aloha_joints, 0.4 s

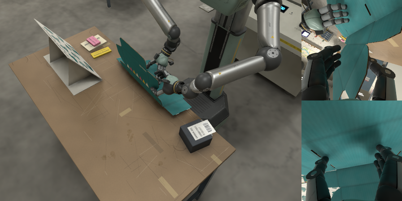R joints 82 6 -126 104 -63 -58 112, 512 -35 30, 67 -2 -75, 16 98 12, 121, tips 0 -71 145, 23 68 146, 0 68 147, -23 68 147. L joints 63 46 -74 75 -49 37 -23, 610 123 171, 6 -88 -48, 83 31 -46, 58, tips 0 39 145, 23 -36 147, 0 -36 147, -23 -36 147. Torso joints 795. Base. Camera 1143 722 1053, -39 -47 -79, -78 63 1
[1.095, 0.800, -1.287, 1.311, -0.859, 0.637, -0.400, 0.46, 0.000, 0.039, 0.145, 0.023, -0.036, 0.147, 0.000, -0.036, 0.147, -0.023, -0.036, 0.147, 1.426, 0.105, -2.206, 1.806, -1.101, -1.004, 1.951, 0.96, 0.000, -0.071, 0.145, 0.023, 0.068, 0.146, 0.000, 0.068, 0.147, -0.023, 0.068, 0.147, 0.795, 0.000, 0.000, 0.000]

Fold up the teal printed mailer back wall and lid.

[1.073, 0.937, -1.384, 1.542, -0.844, 0.646, -0.766, 0.41, 0.000, 0.033, 0.145, 0.023, -0.036, 0.146, 0.000, -0.036, 0.146, -0.023, -0.036, 0.146, 1.414, 0.100, -2.227, 1.785, -1.060, -1.004, 1.925, 0.93, 0.000, -0.067, 0.146, 0.023, 0.067, 0.147, 0.000, 0.068, 0.147, -0.023, 0.068, 0.147, 0.794, 0.000, 0.000, 0.000]
